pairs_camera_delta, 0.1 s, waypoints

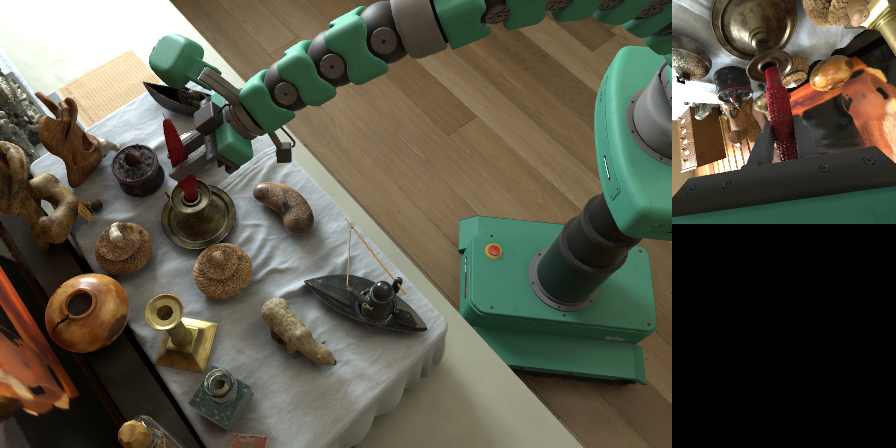R -232 -88 935, -80 46 39, 20 81 -55, 26. Camera 956, 1 -45 -89

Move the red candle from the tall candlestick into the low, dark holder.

position x=+1 y=+2 z=-1 rotation rx=+0.2 ry=-0.2 rz=-0.2 grip=-10
